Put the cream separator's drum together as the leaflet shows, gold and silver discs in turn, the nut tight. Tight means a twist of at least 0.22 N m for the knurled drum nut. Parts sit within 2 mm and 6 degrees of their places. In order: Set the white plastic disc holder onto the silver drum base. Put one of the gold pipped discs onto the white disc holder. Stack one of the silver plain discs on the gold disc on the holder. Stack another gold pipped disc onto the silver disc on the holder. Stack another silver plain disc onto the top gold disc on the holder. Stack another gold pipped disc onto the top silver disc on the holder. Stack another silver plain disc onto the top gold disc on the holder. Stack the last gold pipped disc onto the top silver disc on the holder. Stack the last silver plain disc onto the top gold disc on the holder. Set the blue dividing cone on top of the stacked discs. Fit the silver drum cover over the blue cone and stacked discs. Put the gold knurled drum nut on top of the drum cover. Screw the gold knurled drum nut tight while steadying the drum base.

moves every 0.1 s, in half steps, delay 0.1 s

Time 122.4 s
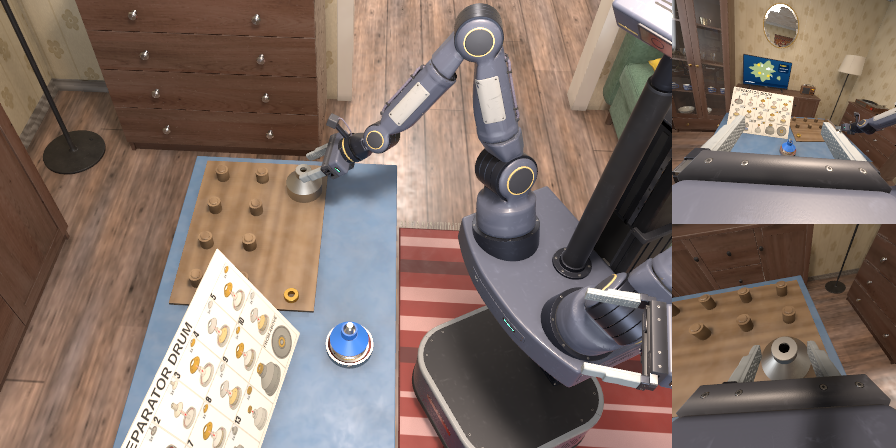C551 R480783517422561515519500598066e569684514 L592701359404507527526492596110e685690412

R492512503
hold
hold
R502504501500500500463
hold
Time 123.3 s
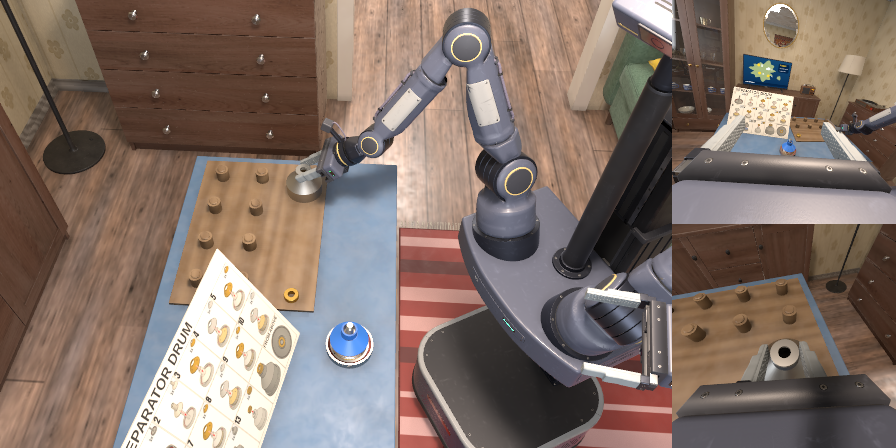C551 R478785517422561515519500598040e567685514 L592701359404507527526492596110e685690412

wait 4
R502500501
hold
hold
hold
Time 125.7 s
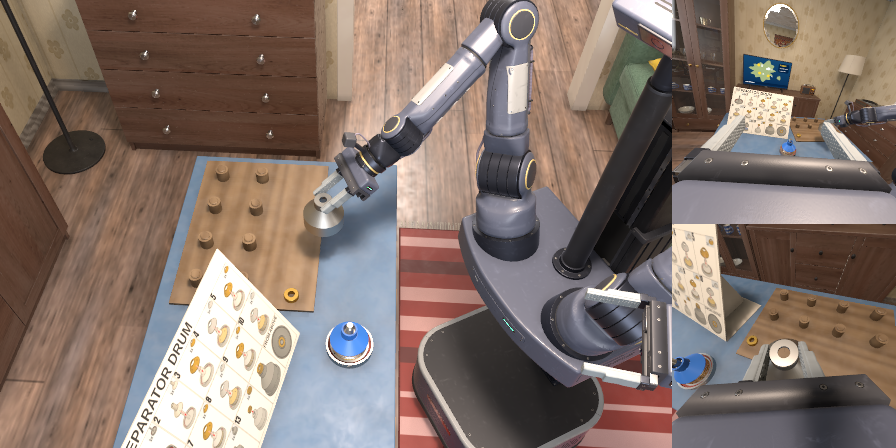C551 R494759464428561468459500591040e588682523 L592701359404507527526492596110e685690412

R534506386497464501500
R536506391498466499500
R533506397500466500500
R527506420500472500500
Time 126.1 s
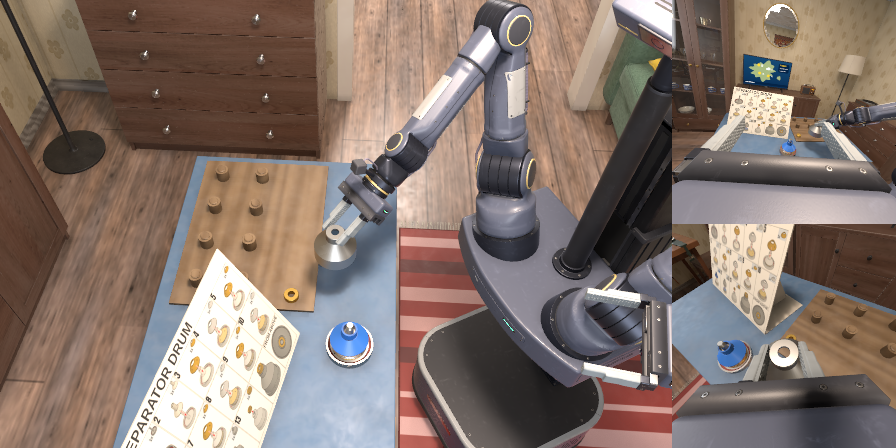C551 R501759439439561449436500577040e584681515 L592701359404507527526492596110e685690412

R521506444500480500500
R516506465500488500500
R510506478500492500500
hold
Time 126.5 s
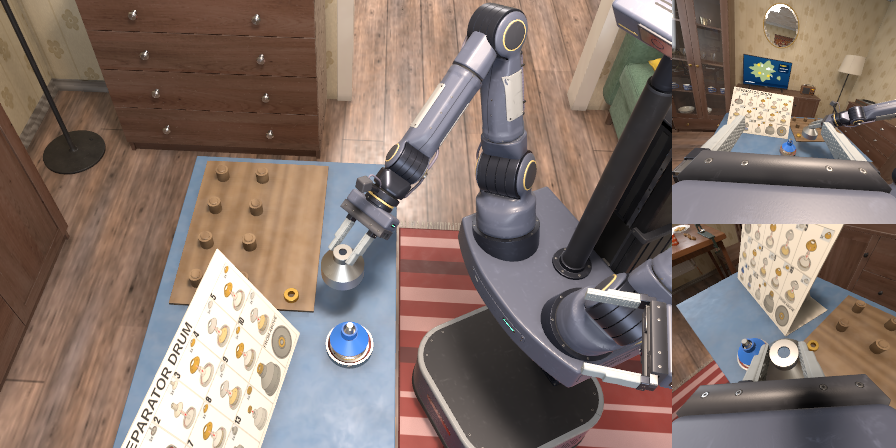C551 R504760433443561445430500571040e581681513 L592701359404507527526492596110e685690412

R503504497
hold
hold
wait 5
R503506497
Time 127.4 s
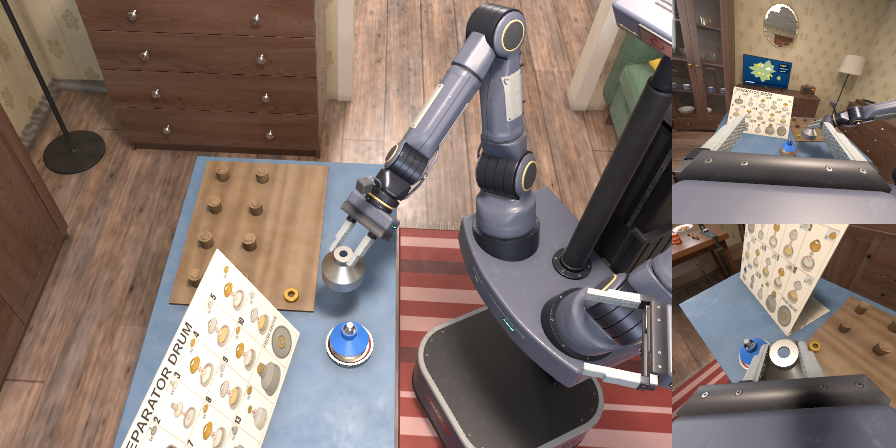C551 R504759433444561444430500571040e580681513 L592701359404507527526492596110e685690412

hold
hold
hold
R506506487e505496485
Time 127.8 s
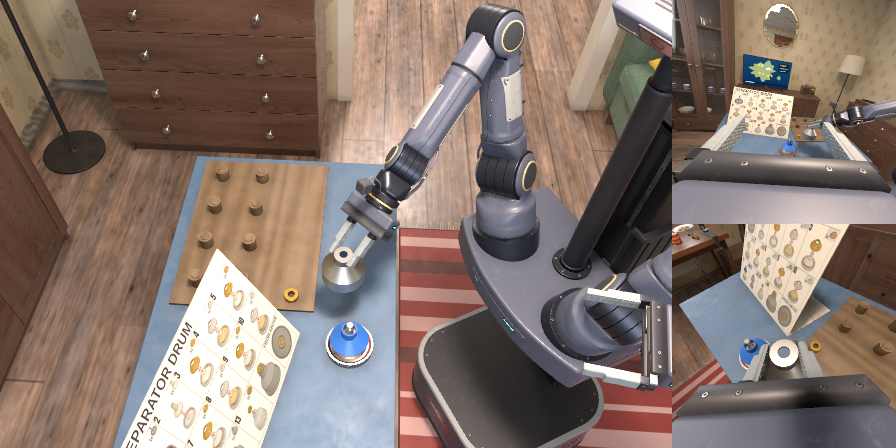C551 R504760432444561444430500571040e580681512 L592701359404507527526492596110e685690412

R506506472e506492468
R509504445
R511504426
R513502407
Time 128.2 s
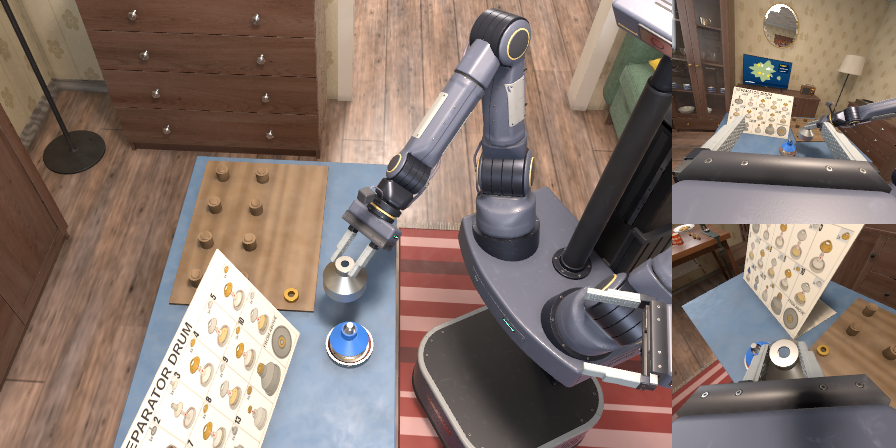C551 R505760420444561444430500571040e582679500 L592701359404507527526492596110e685690412

R516506402
R513522418
R508540442
R505558469e545522380
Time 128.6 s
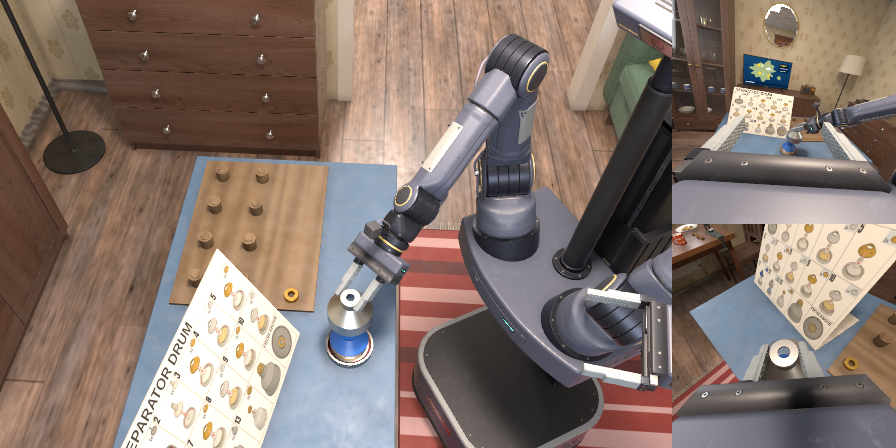C551 R507765404444561444430500571040e586679477 L592701359404507527526492596110e685690412

R504570491
R501568503
R500564504
R500550504
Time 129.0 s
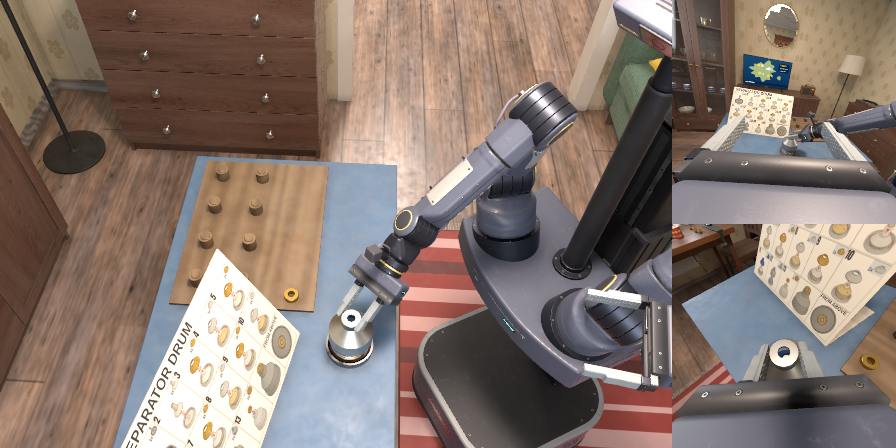C551 R508779403444561444430500571040e593688453 L592701359404507527526492596110e685690412

R501536503
R501524503
R501518503500500500524
R504518502
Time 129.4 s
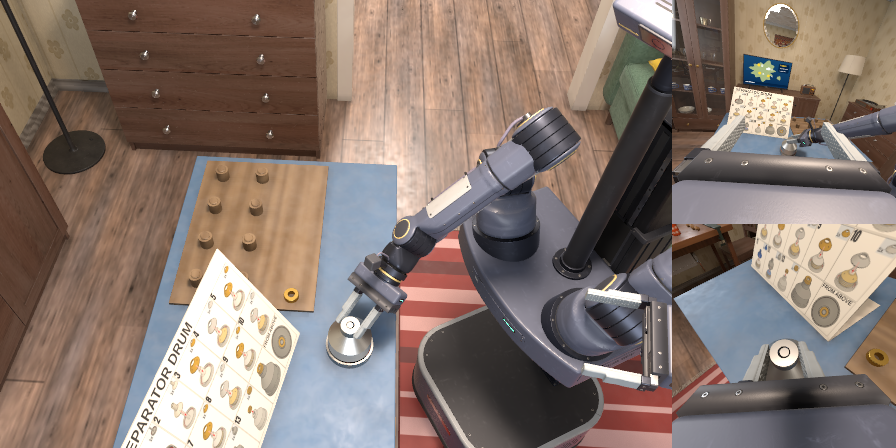C551 R507782404443560444430499571040e594692447 L592701359404507527526492596110e685690412

hold
hold
hold
R501502503
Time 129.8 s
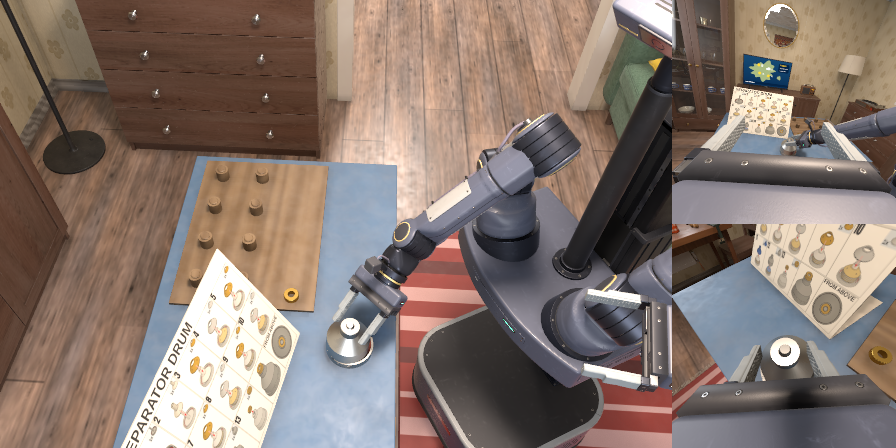C551 R508784403443561445430500571064e594693445 L592701359404507527526492596110e685690412

hold
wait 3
R498500504
R498498505
hold
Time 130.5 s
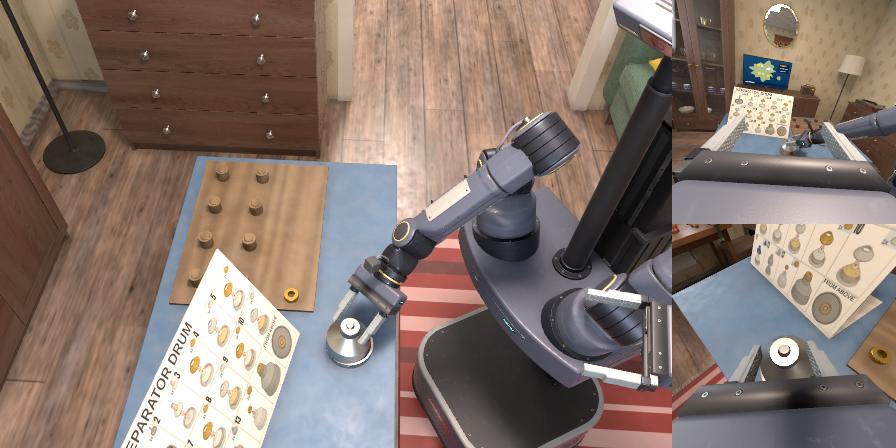C551 R507783404444561444430500571064e593692446 L592701359404507527526492596110e685690412

R501502503
hold
hold
R502500501498500505500
R501494503496500514465
